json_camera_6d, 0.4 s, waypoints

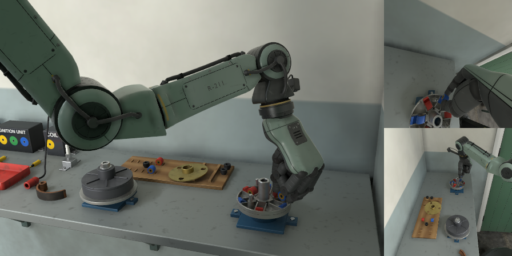R 189 128 810, -17 81 55, 61 53 -59, 5, tips 19 39 148, 21 72 150, 9 54 76, -14 52 68. Base. Camera 493, -5 -94 -34
{"arm": {"position": [0.189, 0.128, 0.810], "rotation": [0.773, -0.235, 0.589, 0.610, 0.530, -0.589], "gripper": 0.005, "thumb": [0.019, 0.039, 0.148], "index": [0.021, 0.072, 0.150], "middle": [0.009, 0.054, 0.076], "ring": [-0.014, 0.052, 0.068]}, "base": [0.000, 0.000, 0.000]}

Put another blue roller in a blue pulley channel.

{"arm": {"position": [0.186, 0.137, 0.818], "rotation": [0.776, -0.239, 0.584, 0.609, 0.526, -0.594], "gripper": 0.000, "thumb": [0.020, 0.048, 0.146], "index": [0.023, 0.061, 0.147], "middle": [0.009, 0.054, 0.076], "ring": [-0.014, 0.052, 0.068]}, "base": [0.000, 0.000, 0.000]}
